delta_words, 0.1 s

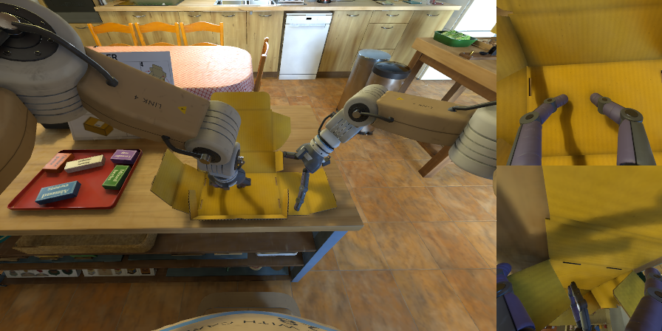R 105 470 353, -57 81 -13, 22 -1 -98, 126, tips 0 -101 126, 0 102 129. L -53 464 334, 0 92 38, 100 0 0, 34, tips 0 25 146, 0 -25 147. Base. Head 0 48. Camera 484, 0 75 67, 100 0 0

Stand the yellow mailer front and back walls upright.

R left 6 up 10 near 17 tipleft 1t500500500i500500500 L down 11 near 1 tipnear 1 close 2t500500501i500503502 B500500500
